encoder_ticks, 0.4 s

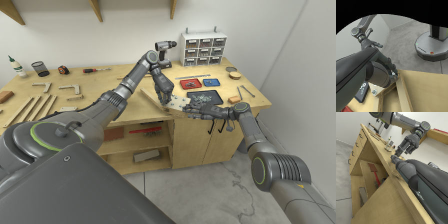R joints 64 -14 23 62 -67 -87, 682 244 910, -3 38 -92, -10 92 39, 27, tips 66 123 89, 30 164 123, 5 172 131, -20 166 123, -47 145 104. L joints 40 43 64 77 -113 -90, 641 468 981, 0 0 -100, 14 99 0, 1, tips 19 -45 148, 29 -65 149, 7 -63 148, -12 -52 66, -26 -50 61. Torso joints 812. Camera 123 52 1544, 58 42 -70, 59 -81 0
2771,1887,2310,2758,1286,1060,27,66,123,89,30,164,123,5,172,131,-20,166,123,-47,145,104,2500,2532,2776,2923,766,1027,1,19,-45,148,29,-65,149,7,-63,148,-12,-52,66,-26,-50,61,812

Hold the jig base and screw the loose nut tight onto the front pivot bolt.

2778,1885,2297,2745,1291,1066,13,66,123,89,30,165,122,4,161,139,-19,166,123,-47,145,104,2458,2556,2843,2954,852,1172,5,19,-43,148,28,-66,149,7,-64,148,-12,-52,66,-25,-49,61,812
